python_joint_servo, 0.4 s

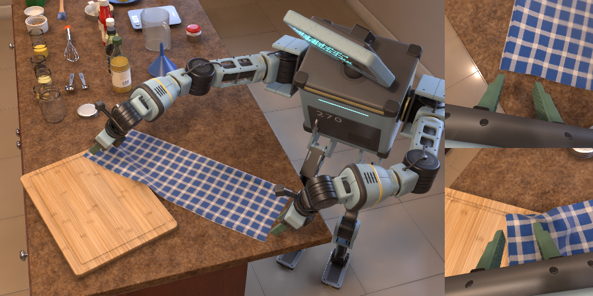R joints 133 42 -108 35 67 -86 -99, 642 -644 71, 2 -59 -81, -100 -3 0, 46. L joints 127 11 -89 57 -68 74 -44, 641 -13 54, 2 -47 -88, -100 -3 -1, 46. Torso joints 353. Camera 1617 272 1273, -66 -32 -68, -47 88 3
right.servo_j([2.321, 0.725, -1.882, 0.612, 1.177, -1.500, -1.721])
right.gripper.move(0.046)
left.servo_j([2.213, 0.189, -1.552, 0.997, -1.180, 1.291, -0.761])
left.gripper.move(0.046)
torso.move(0.353)

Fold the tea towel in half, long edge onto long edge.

right.servo_j([2.298, 0.818, -1.865, 0.749, 1.172, -1.431, -1.746])
left.servo_j([2.164, 0.049, -1.553, 0.835, -1.191, 1.279, -0.836])
